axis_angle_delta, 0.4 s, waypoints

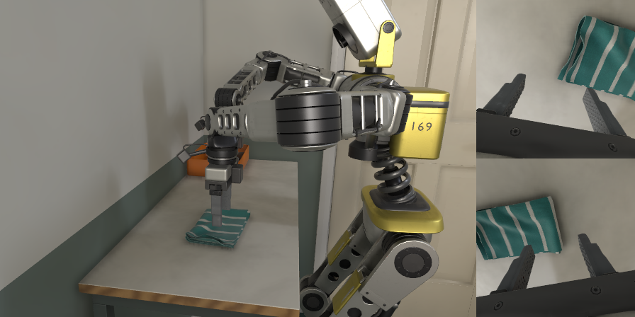R 413 38 923, 0 3 -100, 1 -100 -3, 61. L 376 252 899, 0 0 -100, 0 -100 0, 80. Base. Camera 207 968 1227, 18 -95 -26, -98 -19 2

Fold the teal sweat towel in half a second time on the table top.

right rotation: -0.82 -0.47 0.33 0.1
left position: 1.6 -1.9 -1.8; rotation: 0.00 -0.01 -1.00 4.1; gripper: 3.2
base: 0.0 0.0 0.0
